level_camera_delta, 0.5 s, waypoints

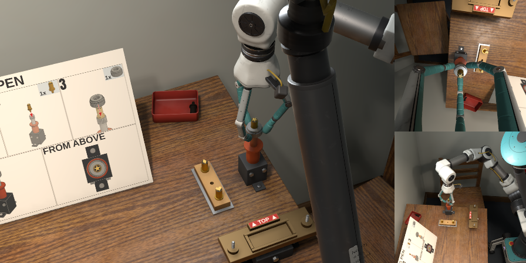R 81 983 899, 0 100 0, -100 0 4, 32, tips 0 -22 199, 20 11 200, -19 11 199. Base. Camera 1134, -3 74 67, 100 4 0

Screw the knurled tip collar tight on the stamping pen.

R499500500501373501506t500497500i502501500m498501500 B500500500
